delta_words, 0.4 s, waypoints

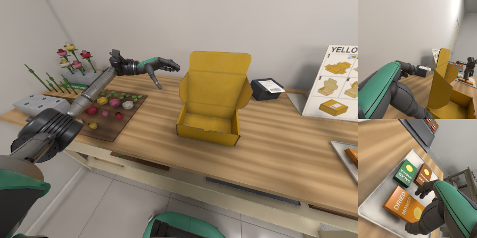R 617 396 154, -4 99 -14, 96 0 -27, 68, tips 15 6 125, 24 89 126, 6 88 125, -10 40 66, -21 40 59. L -53 246 487, 75 50 -44, -66 43 -62, 96, tips 15 12 123, 21 -106 124, 4 -106 126, -13 -107 122, -27 -101 104. Base. Camera 1274, -3 72 69, 100 4 0

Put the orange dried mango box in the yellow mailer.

R down 20 tipaway 0 open 3t500499500i500501500m500502500r499499501l500499500 L up 1t500500501i500500501m500500500r500500500l499497498 B500500501
